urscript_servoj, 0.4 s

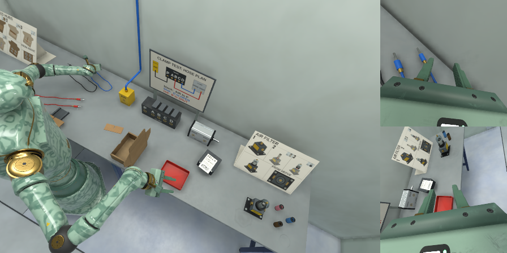R joints 78 79 -60 106 -152 79 51, 559 -510 1175, 74 -29 -60, -55 -78 -30, 42. L joints 9 61 -15 89 23 -84 -57, 446 670 925, 34 80 -49, 94 -33 11, 48. Torso joints 369. Base. Camera 382 -703 2064, 38 42 -83, 88 -45 17
servoj([1.3605, 1.3833, -1.0542, 1.8431, -2.6472, 1.3709, 0.8850]) # right
rq_move(158) # right
servoj([0.1624, 1.0592, -0.2661, 1.5541, 0.3957, -1.4738, -0.9995]) # left
rq_move(143) # left
set_torso([0.369])
set_base([0.000, 0.000, 0.0000])

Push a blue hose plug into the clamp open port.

servoj([1.3601, 1.3832, -1.0541, 1.8424, -2.6464, 1.3696, 0.8849]) # right
servoj([0.3659, 0.8797, -0.2092, 1.4181, 0.5029, -1.8419, -0.9538]) # left
